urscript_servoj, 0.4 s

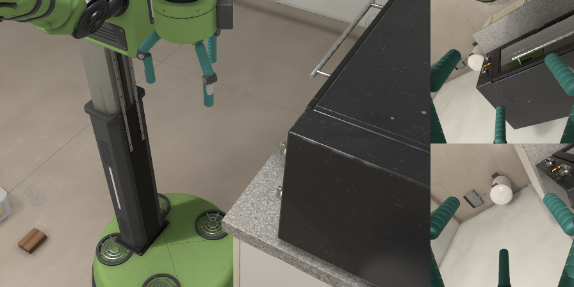R joints 157 54 -131 99 -54 103 -145, 396 -312 1348, 0 0 -100, 0 100 0, 102. L joints 147 15 -102 85 -35 99 -111, 350 15 1416, 0 0 -100, 0 100 0, 102. Torso joints 871. Camera 761 -796 1820, -40 59 -70, 84 54 -3
servoj([2.7359, 0.9511, -2.2851, 1.7214, -0.9408, 1.7951, -2.5340]) # right
rq_move(0) # right
servoj([2.5708, 0.2548, -1.7854, 1.4849, -0.6193, 1.7315, -1.9382]) # left
rq_move(0) # left
set_torso([0.871])

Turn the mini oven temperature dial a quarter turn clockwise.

servoj([2.7335, 0.9561, -2.2853, 1.7305, -0.9449, 1.7901, -2.5302]) # right
servoj([2.5699, 0.2566, -1.7870, 1.4928, -0.6204, 1.7255, -1.9363]) # left
set_torso([0.913])
